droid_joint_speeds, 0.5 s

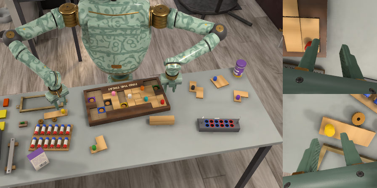R joints 89 61 -112 116 -127 80 -10, 384 -291 942, 0 0 -100, 71 -71 0, 37. L joints 88 76 -109 136 100 -89 93, 284 306 972, -6 -1 -100, -8 100 0, 37. Torso joints 410. Base. Camera 1363 161 2195, -65 -1 -76, -2 100 1

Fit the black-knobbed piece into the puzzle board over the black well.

[0.00, 0.00, 0.00, 0.00, 0.00, 0.00, 0.00, 0.66, -0.20, 0.84, -0.06, 0.00, -0.33, 0.37, -0.88, 0.66, 0.000, 0.000, 0.000, 0.000]
